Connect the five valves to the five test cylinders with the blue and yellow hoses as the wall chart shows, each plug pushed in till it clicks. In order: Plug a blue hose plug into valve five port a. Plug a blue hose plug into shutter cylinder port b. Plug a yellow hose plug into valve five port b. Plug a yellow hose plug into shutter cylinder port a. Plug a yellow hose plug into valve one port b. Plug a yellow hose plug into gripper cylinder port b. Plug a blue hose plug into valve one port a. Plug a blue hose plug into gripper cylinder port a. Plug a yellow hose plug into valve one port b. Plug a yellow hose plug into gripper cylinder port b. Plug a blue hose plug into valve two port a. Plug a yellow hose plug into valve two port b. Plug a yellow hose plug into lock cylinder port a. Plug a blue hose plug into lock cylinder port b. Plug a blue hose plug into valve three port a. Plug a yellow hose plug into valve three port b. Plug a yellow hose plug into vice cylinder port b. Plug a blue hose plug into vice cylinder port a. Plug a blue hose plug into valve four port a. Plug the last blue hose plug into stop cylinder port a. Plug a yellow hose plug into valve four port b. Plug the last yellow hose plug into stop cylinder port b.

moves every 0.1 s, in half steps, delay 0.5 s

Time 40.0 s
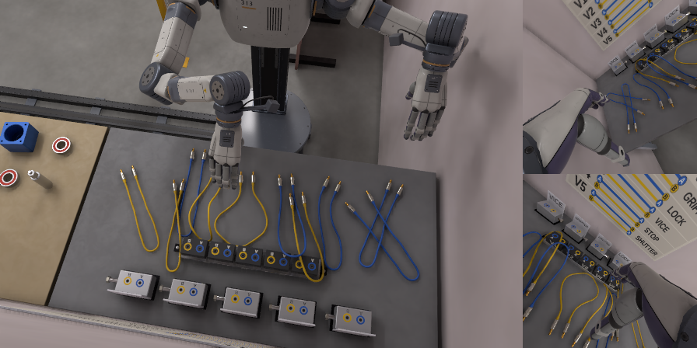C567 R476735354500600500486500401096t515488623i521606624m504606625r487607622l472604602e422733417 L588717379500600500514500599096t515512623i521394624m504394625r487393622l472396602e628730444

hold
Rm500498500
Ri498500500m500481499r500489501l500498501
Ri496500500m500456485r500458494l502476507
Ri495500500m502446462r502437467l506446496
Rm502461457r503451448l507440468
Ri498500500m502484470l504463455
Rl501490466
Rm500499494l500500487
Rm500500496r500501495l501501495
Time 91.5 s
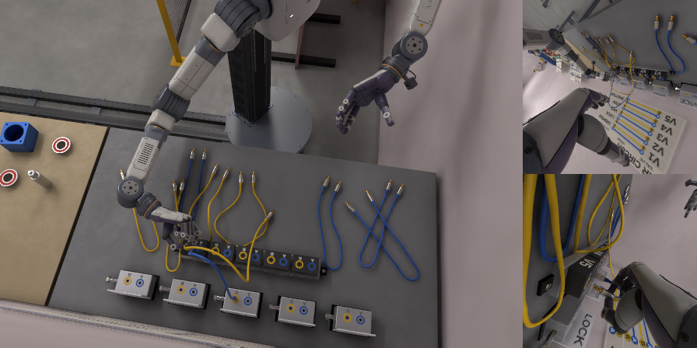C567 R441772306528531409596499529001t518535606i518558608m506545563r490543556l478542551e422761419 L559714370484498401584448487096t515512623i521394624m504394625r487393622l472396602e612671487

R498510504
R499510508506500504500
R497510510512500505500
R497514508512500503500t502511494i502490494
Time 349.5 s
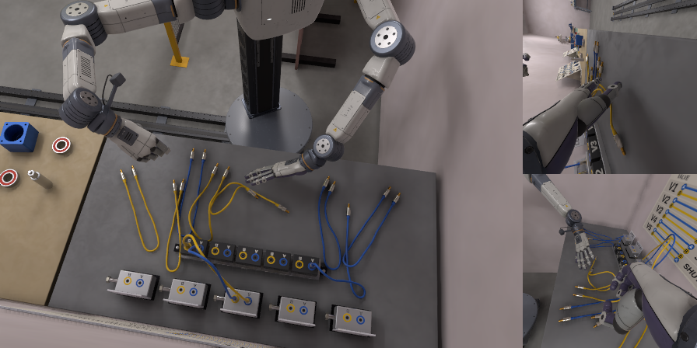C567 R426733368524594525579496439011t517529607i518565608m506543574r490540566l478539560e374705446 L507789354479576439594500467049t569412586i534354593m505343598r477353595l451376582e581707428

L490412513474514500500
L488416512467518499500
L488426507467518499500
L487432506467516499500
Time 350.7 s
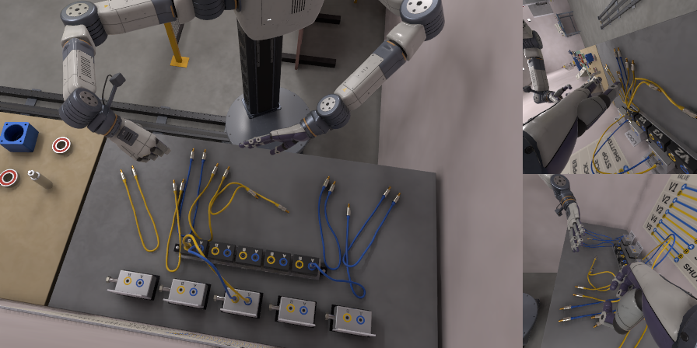C567 R426733368524594525579496439011t517529607i518565608m506543574r490540566l478539560e374706446 L502748359463544418585480451049t569412586i534354593m505343597r477353595l451376582e595689435

L478434502465516500500
L477436500468516498500
L477438500471516499500
L477444500477512500500
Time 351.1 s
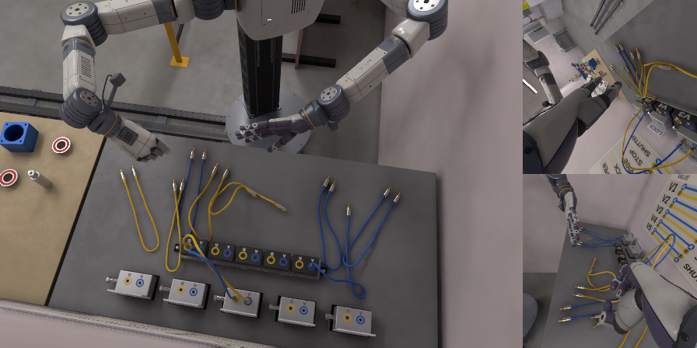C567 R426733368524594525579496439011t517529607i518565608m506543574r490540566l478539560e374706446 L498736359453524415578468447049t569412586i534354593m505343597r477353595l451376582e598690436

L481456500484508501500
L488474500491504501500
hold
hold
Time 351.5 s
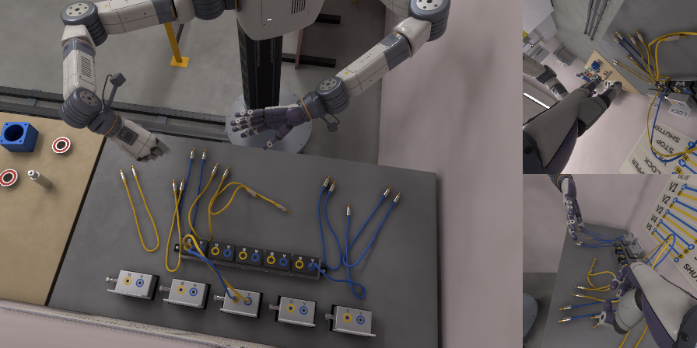C567 R426733368524594525579496439011t517529607i518565608m506543574r490540566l478539560e374706446 L493722359443505418572454447049t569412586i534354593m505343597r477353595l451376582e599691436

hold
hold
hold
Lt504510506i498505506m500502503
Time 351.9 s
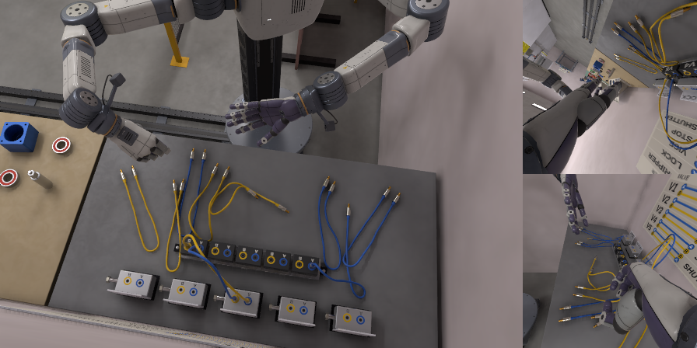C567 R426733368524594525579496439011t517529607i518565608m506543574r490540566l478539560e374706446 L489713360439497421569449449049t569412586i534354593m505343597r477353595l451376582e598691436

Lt504535522i494513515m500512513r502504505l501501502
Lt484566535i490527524m499526520r505514514l507505508
Lt451579531i490534524m499536521r508529521l511509512
Lt446564514m499531513r507526516l516515516
Lt462536500i497513506m499518506r505520509l512510510
Lt489517497i499505502m500512503r502510503l508505504
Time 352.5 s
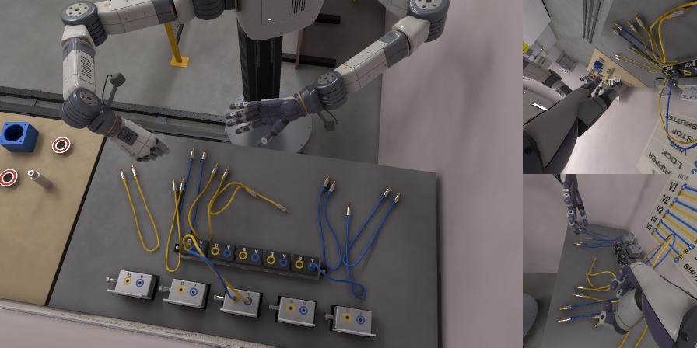C567 R426733368524594525579496439011t517529607i518565608m506543574r490540566l478539560e374706446 L489714360439497421569450449050t570414588i534355595m505344598r477353595l451376582e598691436

Lt495506498r501507502l504503502
Ll503503502 B500500501
Ll502503502 B500500508
Ll501502502 B500500521
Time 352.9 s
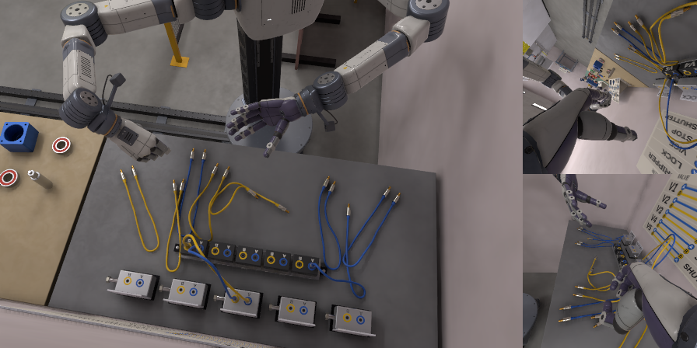C567 R426733368524594525579496439011t517529607i518565608m506543574r490540566l478539560e374706446 L489714360439497421569450449096t531496627i522389622m504381623r485381618l463386595e598691436

B500500537
B500500551
B500501562
B500501571
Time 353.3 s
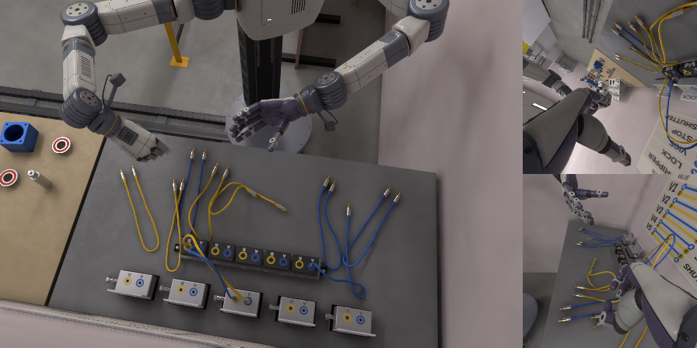C567 R426733368524594525579496439011t517529607i518565608m506543574r490540566l478539560e374706446 L490714360439497421570450449096t516512623i521395624m504393626r488392622l471393601e598691436

B501500575
B500500577
B500500575
B500500569
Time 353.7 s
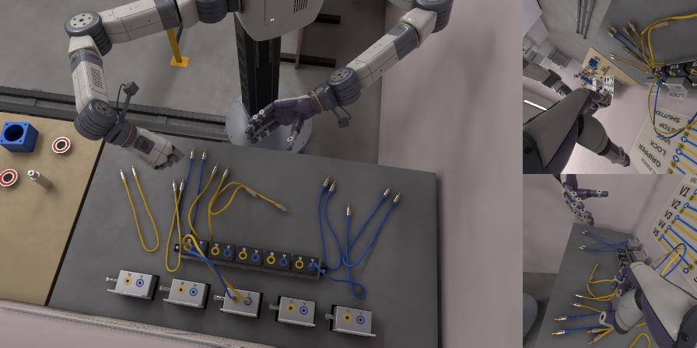C567 R439733362522594527584496446011t517529607i518565608m506543574r490540566l478539560e380706435 L503714359447497415574449455096t516512623i521395624m504393626r488393622l472397603e604691445

B500500560
R498500500500500500500 B500500546
B500500532
B500500517
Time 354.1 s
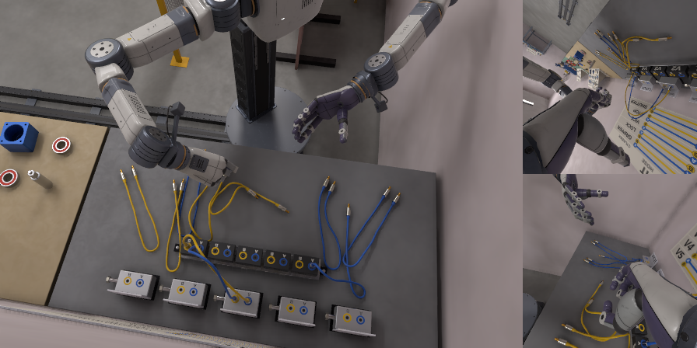C567 R467733353516594530593496462011t517529607i518565608m506543574r490540566l478539560e398706411 L530714362463497407581450470096t516512623i521395624m504393626r488393622l472397603e615691468

hold
hold
hold
hold
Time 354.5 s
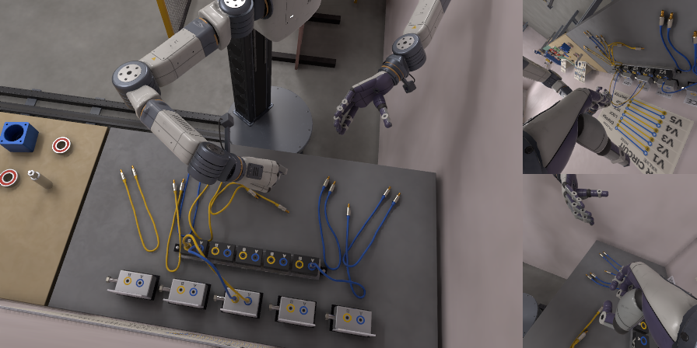C567 R499733349509594533598496482011t517529607i518565608m506543574r490540566l478539560e417706394 L559714371482496402585450486096t516512623i521395624m504393626r488393622l472397603e621691488

hold
R516508499500502500500 Lt499491501i500505501m500506499r500505500l500504502
R534518498500504500500
R554528496500506500500 Lt500492501i500507501m500505500r500505500l500505502
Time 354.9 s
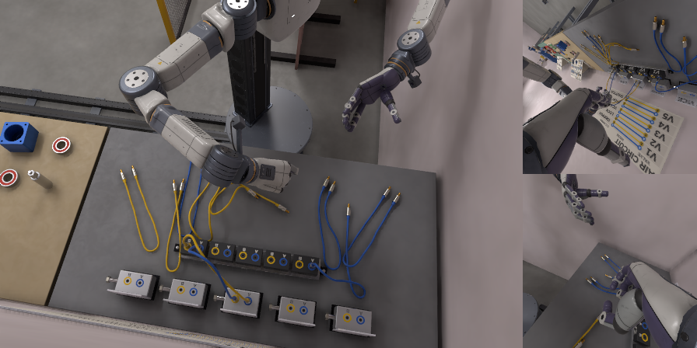C567 R503733349509594533599496485011t517529607i518565608m506543574r490540566l478539560e420706392 L563714372485497401586450489096t516512623i521395624m504393626r488393622l472397603e621691491

R566536495500508500500 Lt500494500i500505500m500506500r500504500l500505502
R582544494500510500500 Lt500494500i500504500m500506500r500505500l499505502
R592550494500514500500 Lt500495500i500504500m500505500r500505500l499506501
R596550494500516500500 Lt500494500i500504500m500506500r500505500l499504500
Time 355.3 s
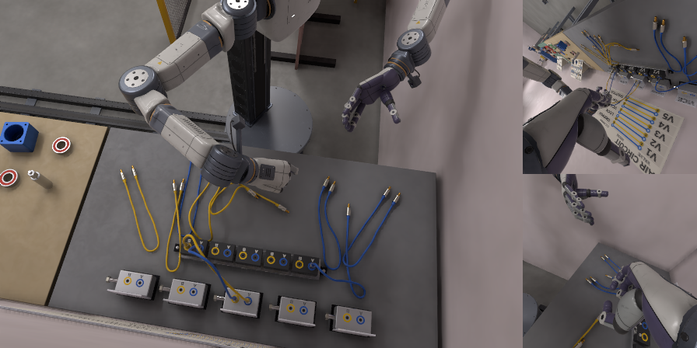C567 R504734349509594533599496484011t517529607i518565608m506543574r490540566l478539560e420706391 L563714372485497401586450489096t515510624i521396625m504395625r488395622l472399604e621691491

R596552496498518500500 Lt500494500i500504500m500506500r500505500l500502500
R598552496498518498500 Lt500495500i500504500m500505500r500505500l500499499
R596552496498520498500 Lt500495500i500504500m499505500r500505500l499497498
R596554494500520500500 Lt500495500i500504500m499505500r500505500l499496498
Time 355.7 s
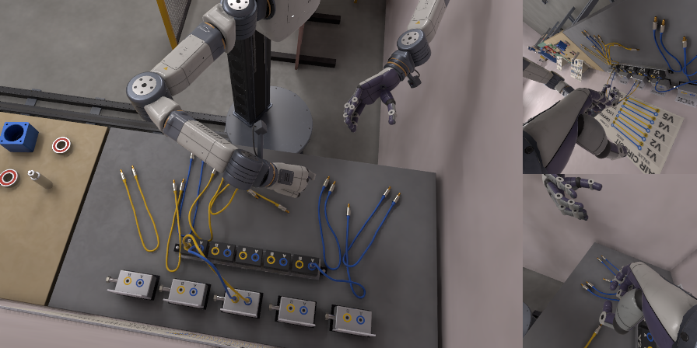C567 R517741348510594533598497479011t517529607i518565608m506543574r490540566l478539560e426706386 L563714372485497401586450489081t515499624i521404626m504403625r488401622l473410609e621691491

R594554494500520500500e567512471 Lt500496500i500504500m500505500r500505500l499494498
R596554496498518500500e573512473 Lt500496500i500504500m500505500r500505500l499492498
R594552496498518498500e573514477 Lt500496500i500504500m500505500r500505500
R594554496498518498500e581518478 Lt500496500i500504500m500505500r500505500
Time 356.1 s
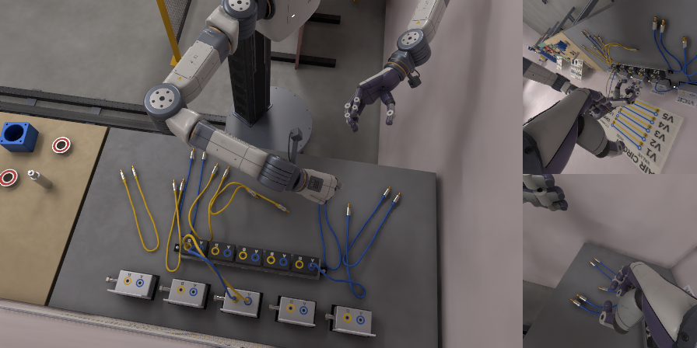C567 R537751347514594532595497468011t517529607i518565608m506543574r490540566l478539560e437709380 L563714372485497401586450489068t515493624i521409626m505410625r488408622l474418611e621691491

R594556496498518500500e585516482 Lt500496500i500504500m500505500r500505500
R592556496498516500500 Lt500497500i500505500m500505500r500505500
R590556496500514500500 Lt500497500i500505500m500505500r500505500
R580554498500512500500 Lt500497500i500505500m500505500r500505500
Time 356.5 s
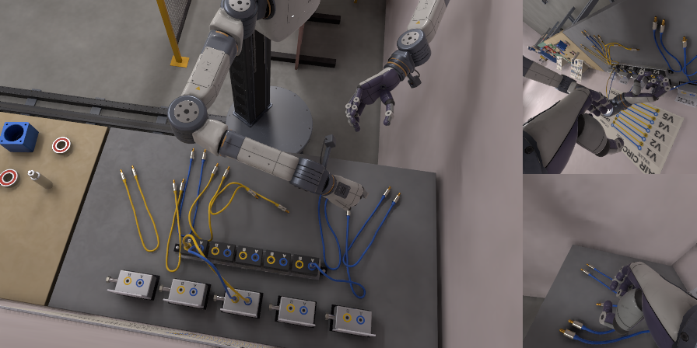C567 R557762346518594530590497456011t517529607i518565608m506543574r490540566l478539560e451712373 L563714372485497401586450489057t515488624i521414626m504416625r488414622l473415610e621691491

R568550499498510500500 Lt500497500i500505500m500504500r500505500
R554546500 Lt500497500i500505500m500505500r500505500
R544540500 Lt500502500i500506500m500504500r499505500
R530532503 Li500506500m500504500r499505500
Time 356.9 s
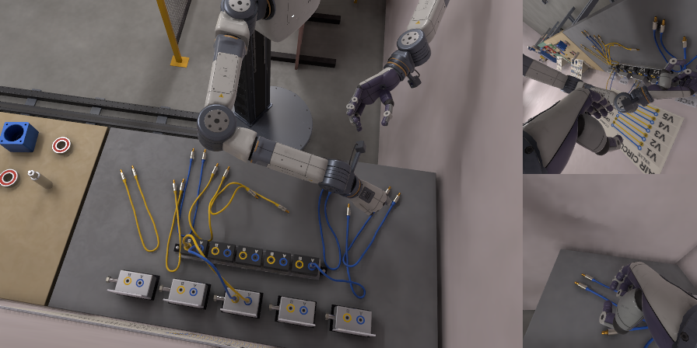C567 R576774345521594527584497446011t517529607i518565608m506543574r490540566l478539560e468715370 L563714372485497401586450489047t515483624i521420626m504423625r488421622l472410609e621691491

R520522503500502498500 Li500506500m500504500r500505500
R508514502 Li500506500m500504500r500505500
Li500506500m500504500r500505500
Li500506500m500504500r500505500
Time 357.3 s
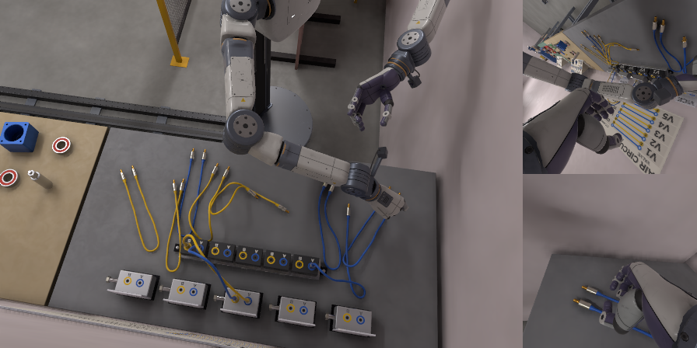C567 R591784345523594526580497441011t517529607i518565608m506543574r490540566l478539560e483721370 L563714372485497401586450489037t515480624i521426626m504429625r488427622l472410609e621691491

Li500506500m500504500r500505500
Li500506500m500505500r500505500
Li500506499m500505500r500505500
Li500507499m500505500r500506500
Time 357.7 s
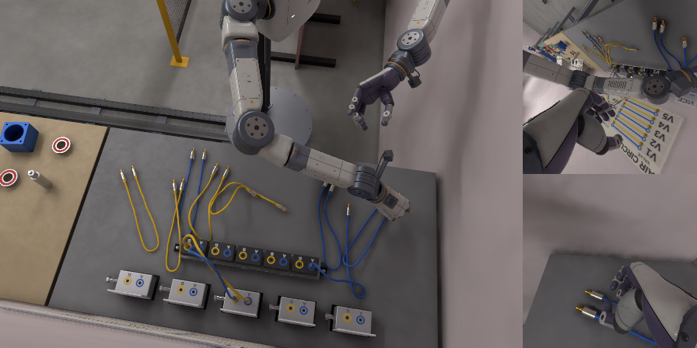C567 R595789345523594526580497440011t517529607i518565608m506543574r490540566l478539560e488724371 L563714372485497401586450489033t515482624i521434626m504434625r487433622l472410609e621691491

R498500498 Li500506500m500505500r500506500
Lm500505500r500506500
Lm500505500
Lt500494500i500503499m500501500
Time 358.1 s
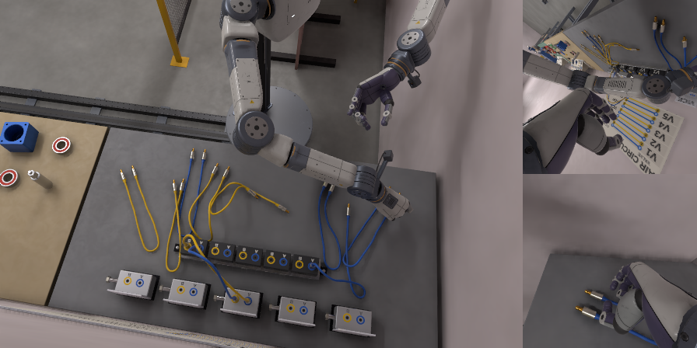C567 R595789345524594526580496440011t517529607i518565608m506543574r490540566l478539560e488724371 L563714372485497401586450489027t515482624i521442626m504439625r487440622l472410609e621691491

Lt501484498i499507498m500502499
Lt500493500i500499500m500502500l501504500
Lt500495500i500498500
Lt499497501i501497501l500504500
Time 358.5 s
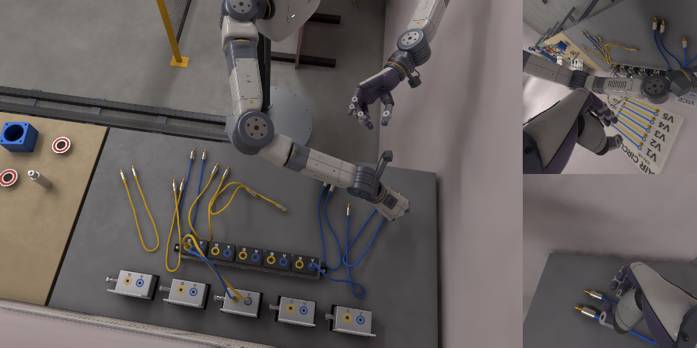C567 R595789345524594526580496440011t517529607i518565608m506543574r490540566l478539560e488724371 L563714372485497401586450489020t515482624i521448626m504446625r487447622l472410609e621691491

Lt500495500l500505500
Lt500495500l500505500
R506498500496500498500t499490500i498510499 Lt500495500l500505500
R514494501490500494500t497484508i497520511 Lt500495500l500505500
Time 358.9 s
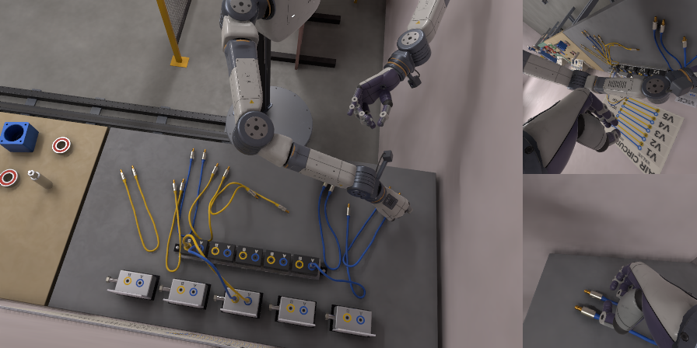C567 R595789345524594526580496440011t517529607i518565608m506543574r490540566l478539560e488724371 L563714372485497401586450489005t516471624i520453624m504449625r488449622l472411609e621691491

R522490501482502491500t498481514i498518515 Lt500495500l500505500
R528490501477502487500t499485514 Lt500495500l500505500
R528498503479502487500i500505505e510500502 Lt500496500l500505500
R522512503e516506503 Lt500495500l500505500
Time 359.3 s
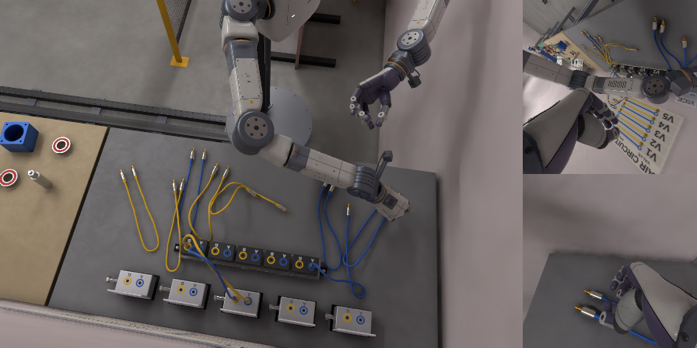C567 R595789345524594526580496440011t517529607i518565608m506543574r490540566l478539560e488724371 L563714372485497401586450489003t515468624i521450625m504450625r487449622l473418609e621691491

R516518499t500499501 Lt500494498i499503499m500501499l500511500
R508520500 Lt502483493i499509496m500504498l500519500
R498514502 Lt503476489i498514494m501506497
R486506511 Lt504474488i498516493m501506497
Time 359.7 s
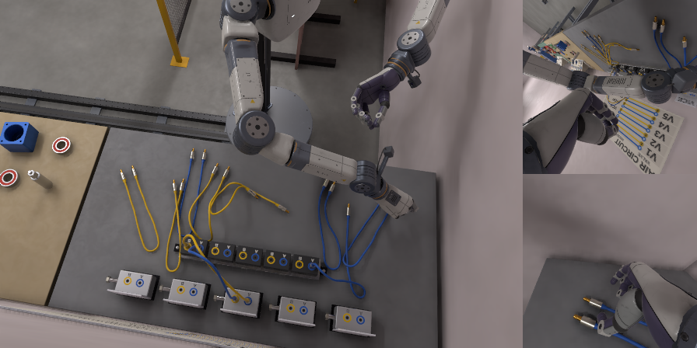C567 R599788345529594515579485440042t515508620i515586622m506543574r490540566l478539560e489723371 L563714372485497401586450489000t515462624i521450625m504450625r487449622l473425609e621691491

R477504515t499499500 Lt504476488
R473504517498500500500 Lm500506497
R476498511502500504500t500502496i501493490
R484488501511500512500t501508488i501488484
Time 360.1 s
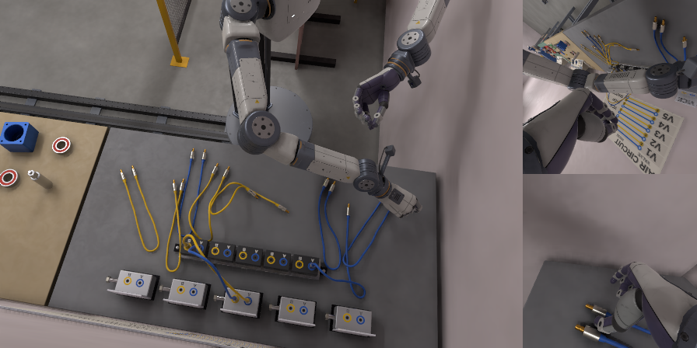C567 R603791345532594510578480441046t515505624i515589624m506543574r490540566l478539560e492725372 L563714372485497401586450489000t515458624i521449626m504451625r487449622l472438610e621691491

R489480488517500517500t501509484i501490486
R489490484517498517500t501509487i501491493
R489500488513498513500t501510494i501491499
R492504494t501510498i501495500
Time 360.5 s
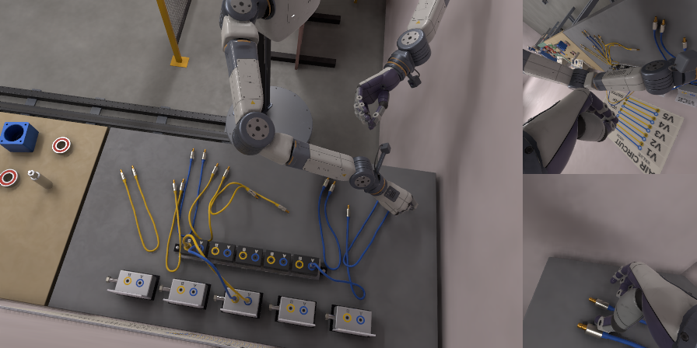C567 R600791347533594510578479441045t515506624i515589624m506543574r490540566l478539560e487726371 L563714372485497401586450489000t515454623i522449626m504451625r487449622l472447609e621691491

Rt501509500i501495500
Rt499497499i500498499
Rt500500498i501493497m500500498r500500498l501501498
Rt500500499i500498500m500500501r500500499l501500500
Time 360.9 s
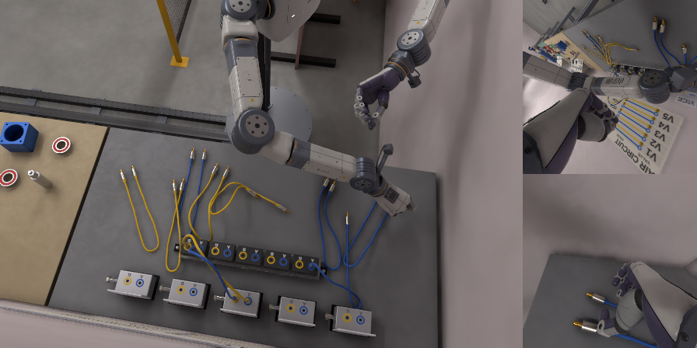C567 R596788346523595518579492440027t516517608i516575608m506543574r490540566l478539560e488721370 L563714372485497401586450489000t514454622i522449626m504451625r487449622l472447609e621691491

Rt501503501m500500501r500500501
Rt501502501r500500501l500500501
R502506500t500504499i501495498m500500499r500500499l500500499
R508518506500500502500t500503500i500499500m500501500r500501500l500501500
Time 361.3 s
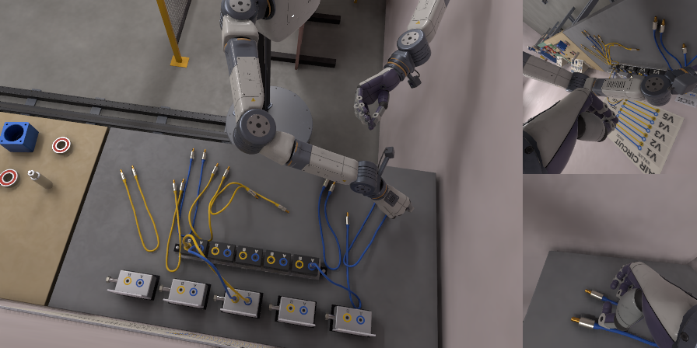C567 R595789346520596521580496440015t517526607i517568608m506543574r490540566l478539560e489721370 L563714372485497401586450489000t514454622i522449626m504451625r487449622l472447609e621691491

R514530509498502502500t500505498i501495498m500500499r500500499l500500499e526506503
R517538511498502502500t500501501i500501501m500500501r500500501l500500501
R514536509t500501500i500498500m499500500r500500499l501500500
R508530508t500499501i499502501m500500501r500500501l500500501
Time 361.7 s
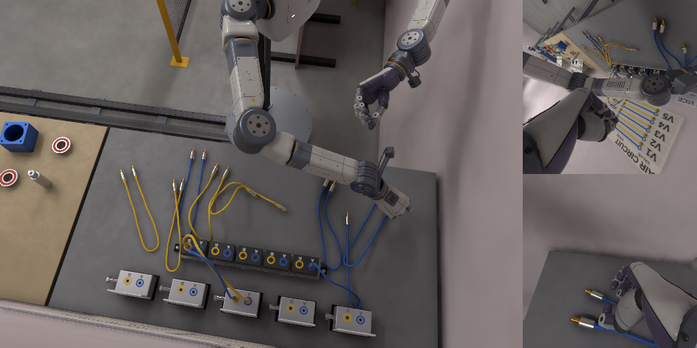C567 R595789346520596521580496440013t517526607i517565608m506543574r490540566l479539560e489721370 L563714372485497401586450489000t514454622i522449626m504451625r487449622l472447609e621691491

R504520506
hold
hold
Rt500502501i500497500
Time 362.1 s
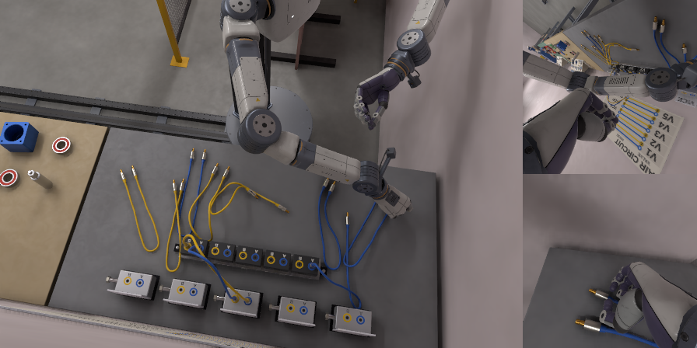C567 R598794347520596520579497439006t518531605i518562606m506543574r490540566l479539559e493722371 L563714372485497401586450489000t514454622i522449626m504451625r487449622l472447609e621691491

Rt500504501i501496500
Ri501495500
Ri501495500
Rt500501499i500497498m500500499r500500499l501500499
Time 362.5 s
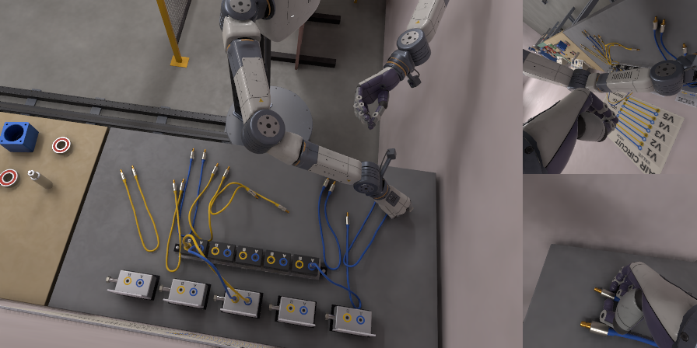C567 R599798348520596520579496439007t518531605i518563607m506543574r490540566l478539560e495724372 L563713372485497401586449489000t514454622i522449626m504451625r487449622l472447609e621691491

Rt501507497i501492495m500500497r500500497l501500497
Rt501513494i502488492
Rm500500497r500500497l501500497
Rt501514494i502487493m500500497r500500497
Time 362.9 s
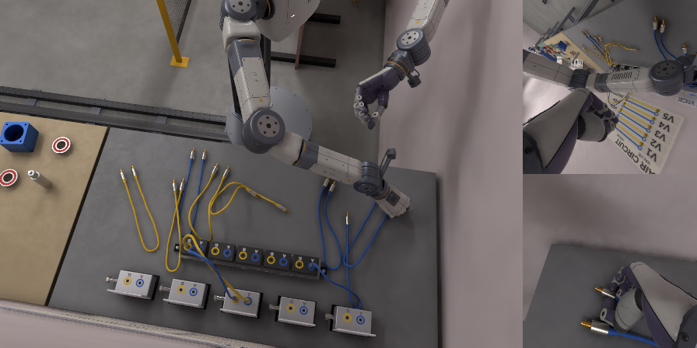C567 R599798348520596520579497439003t518534605i518560608m506543575r490540566l478539560e495724372 L563713372485497401586449489000t514454622i522449626m504451625r487449622l472447609e621691491

Rm500500497r500500497l500500498
R500502498t501513494m500500497r500500497l500500498
R498498498t502513493m500500497r500500497l500500498
R498494498
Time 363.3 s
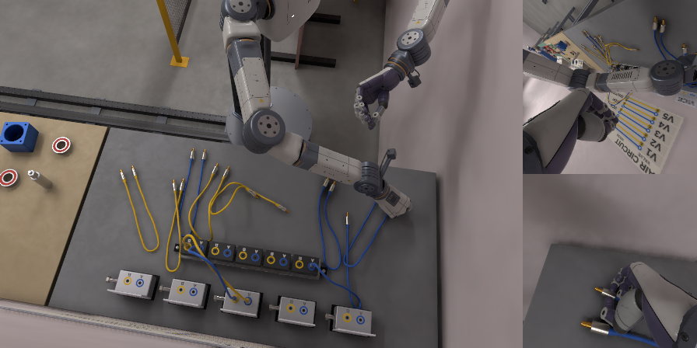C567 R599798348520596520579497439001t518535604i518558607m507543572r490540564l479539558e495724372 L563714372485497401586450489000t514454622i522449626m504451625r487449622l472447609e621691491

R498484498t505513493i494490494m500500497r500501498l500501498
R500474500t505508496i493493497m500500497r500501498
R500478502t505505497i493496498l500501498
Rm500501498r499501499l500501499
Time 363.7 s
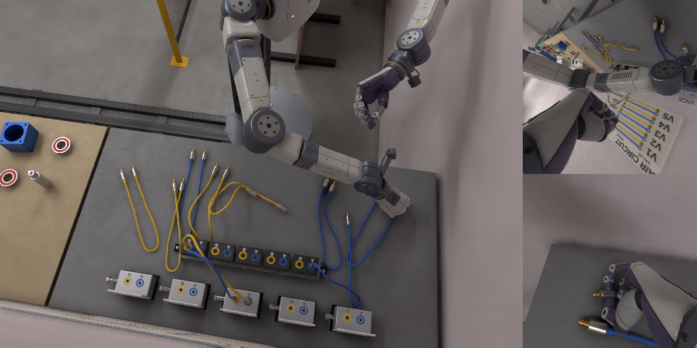C567 R599798348520596520579497439000t516536605i527556606m507543568r490540561l479539555e495724372 L563713372485497401586450489000t514454622i522449626m504451625r487449622l472447609e621691491

Ri500495498r499501499l500501499
Rm500501499l500501499
R500500500
Ri500495497r500502499
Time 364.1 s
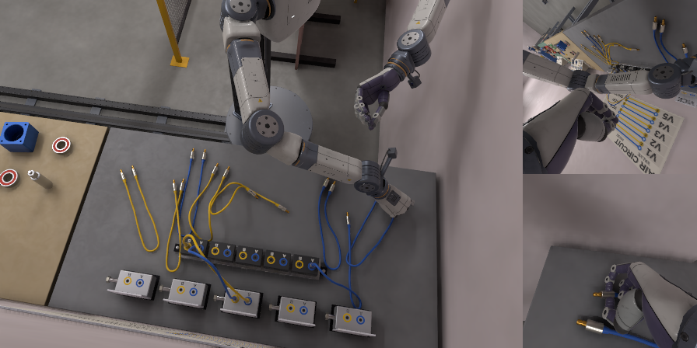C567 R598795348519596520579497439000t517536606i524557607m507544565r491541558l479540552e494723371 L563714372485497401586450489000t514454622i522449626m504451625r487449622l472447609e621691491

hold
R500492500t500508496i501492495
R496478500t500509496i502491495
R486458501t500510496i502490495
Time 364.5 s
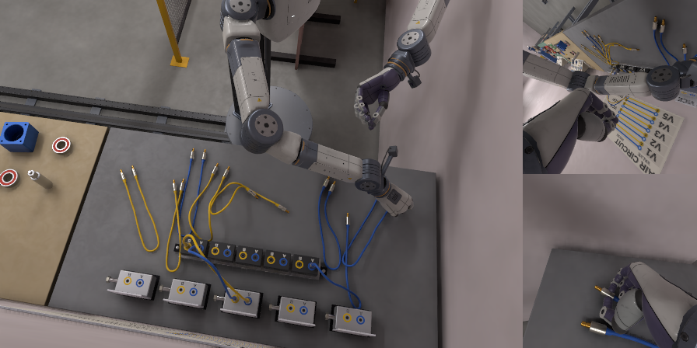C567 R599794348519596520579497439001t520535605i519558608m507545563r490541556l478541551e493722371 L563714372485497401586450489000t514454622i522449626m504451625r487449622l472447609e621691491

R468442501500494500500e457466490
R448432502500488500500e439462489
R430432505500476500500t501511495i502489494
R418438506502466500500t501513493i503487492
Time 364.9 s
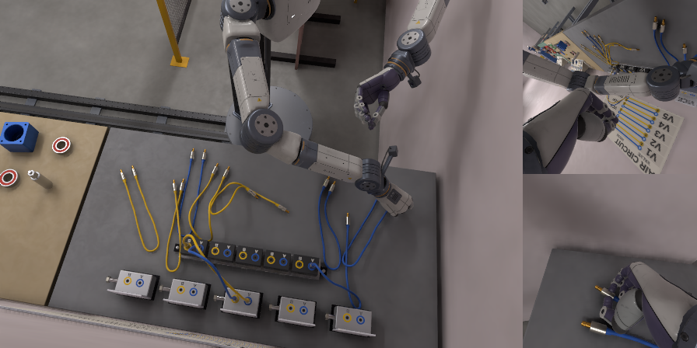C567 R599793348519596520579497439001t520535605i518558608m507545563r490543556l478542550e493722371 L563714372485497401586450489000t514454622i522449626m504451625r487449622l472447609e621691491

R416450504502462500500t501515492i503485491
R416462506502460500500t502517490i504483489
R416472506502458500500t501519488i504481487
R418482506504458500500t502521487i505480486
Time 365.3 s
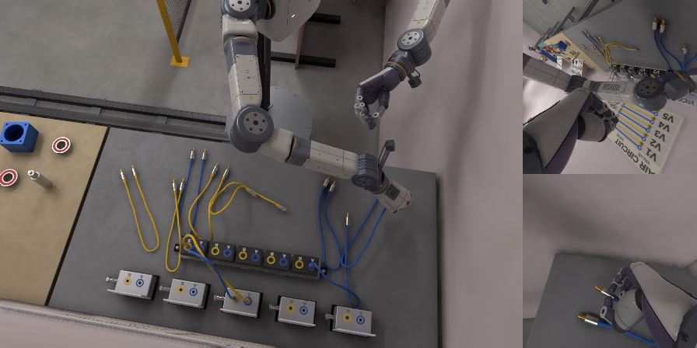C567 R593783349519596520582497442001t519536605i518558608m507545563r490543556l478542550e485716369 L563714372485497401586450489000t514454622i522449626m504451625r487449622l472447609e621691491

R416494506504458502500
R418502506502460502500
R416512506502460500500t502521486
R416524506502460500500
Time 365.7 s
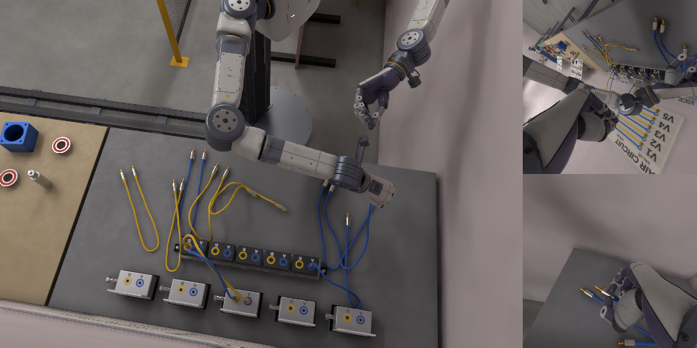C567 R576772350513596525593496464000t520536605i518558608m507545562r490543556l478542550e469714369 L563714372485497401586450489000t514454622i522449626m504451625r487449622l472447609e621691491

R414536506502460500500e470504509
R416548506502462502500
R420560506504464502500
R430566505502472500500t501520487
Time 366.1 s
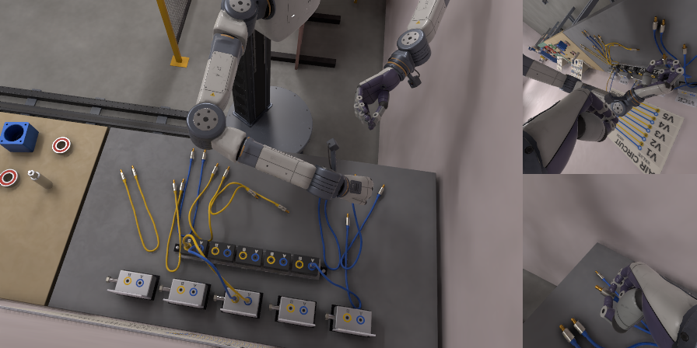C567 R559770352505596528600497492000t520536606i518558608m507545562r490543556l478542550e458715371 L563714372485497401586450489000t514454622i522449626m504451625r487449622l472447609e621691491

R446568502502484500500t501518489i504482488
R462564502t500514492i503486492m500501499r500501499
R478556503t500509495i502490495
R488546503
